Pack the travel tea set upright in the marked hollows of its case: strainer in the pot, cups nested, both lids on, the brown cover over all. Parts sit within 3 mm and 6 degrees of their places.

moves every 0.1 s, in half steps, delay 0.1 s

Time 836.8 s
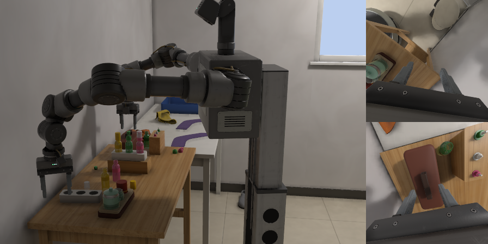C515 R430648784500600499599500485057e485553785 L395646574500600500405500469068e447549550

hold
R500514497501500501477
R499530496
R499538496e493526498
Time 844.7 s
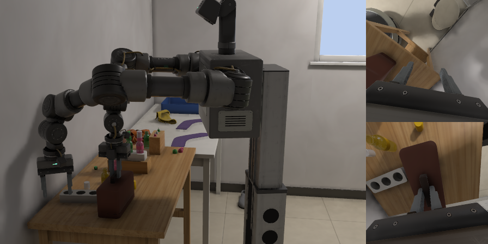C515 R436651626499600500598501481015e439550678 L396646574500600500405500469068e447550550

R500516500
R500508500
R500506500
hold
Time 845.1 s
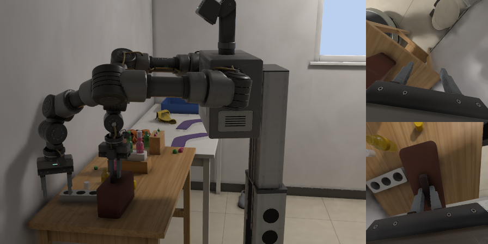C515 R436651626499600500598501481015e439550678 L395646574500600500405500469068e447550550

hold
R500502500
R500498500
R500496500
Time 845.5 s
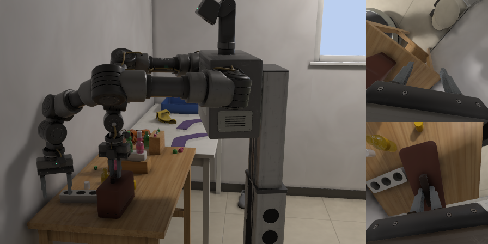C515 R436651626499600500598501481015e439550678 L396646574500600500405500469068e447550550

hold
hold
hold
R503498500500500500523
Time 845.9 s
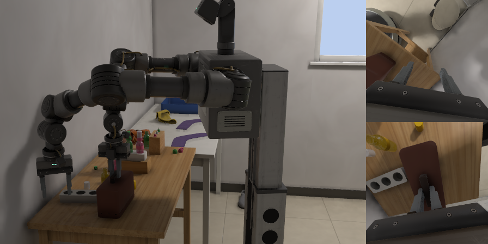C515 R436651626500600500598500482015e439550678 L395646574500600500405500469068e447550550

hold
hold
hold
R500500500
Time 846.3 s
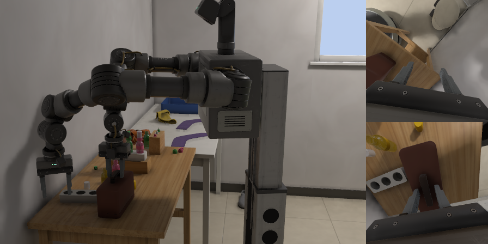C515 R436651626500600500598500481038e439550678 L395646574500600500405500469068e447550550

hold
R500492500
R501478501
R504458504
R512440511
R528440523e501448528
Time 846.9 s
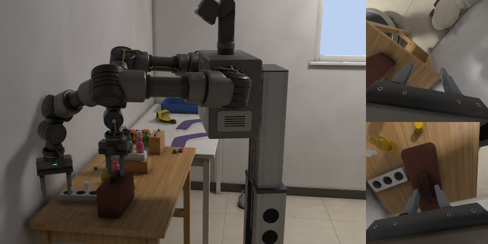C515 R436645626500600500598500482038e439545680 L395646574500600500405500469068e447550550

R550454541
R565468555
R569470559
R558470550500500497500
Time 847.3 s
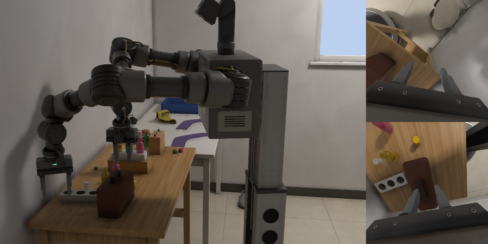C515 R444637632499600500598501482038e439539686 L395646574500600500405500469068e447550550

R539474532
R522482515
hold
hold
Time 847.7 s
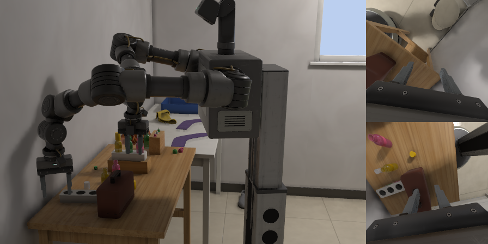C515 R453632640500600500598500481038e439535692 L395646574500600500405500469068e447550550

R500500500
hold
hold
hold
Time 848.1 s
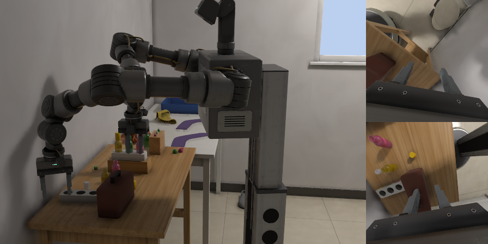C515 R453632640501600500598499481038e439535692 L395646574500600500405500469068e447550550

hold
hold
hold
hold
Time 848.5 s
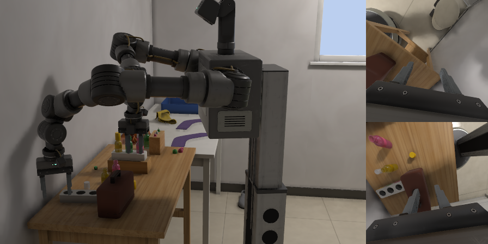C515 R453632640501600500598499482038e439535692 L395646574500600500405500469068e447550550

hold
hold
hold
hold
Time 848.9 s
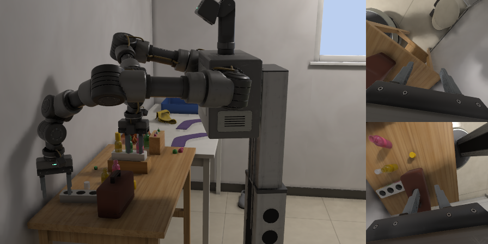C515 R453632640501600500598499482038e439535692 L395646574500600500405500469068e447550550

done
